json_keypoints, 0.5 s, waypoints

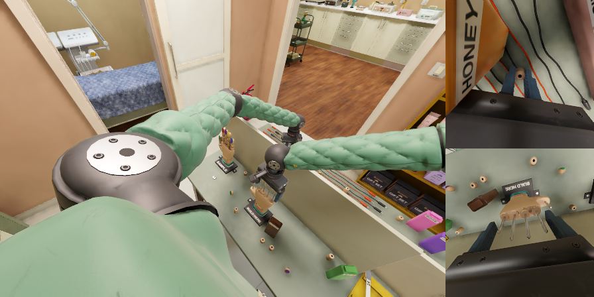R 489 267 1023, 0 0 -100, 1 100 0, 96. L 909 439 840, -10 -10 -99, -71 71 0, 17. Base. Head 53 46. Camera 117 72 1675, 41 55 -73, 80 -60 -1
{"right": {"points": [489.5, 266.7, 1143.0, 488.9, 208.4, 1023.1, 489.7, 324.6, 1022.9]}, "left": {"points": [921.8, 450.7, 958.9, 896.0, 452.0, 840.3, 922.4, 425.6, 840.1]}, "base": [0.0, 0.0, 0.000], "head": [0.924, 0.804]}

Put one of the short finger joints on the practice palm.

{"right": {"points": [511.6, 247.2, 1272.3, 504.8, 189.4, 1152.4, 520.9, 304.4, 1152.3]}, "left": {"points": [927.5, 465.2, 1053.7, 908.7, 459.9, 934.9, 923.5, 446.5, 934.9]}, "base": [0.0, 0.1, 0.000], "head": [0.923, 0.802]}
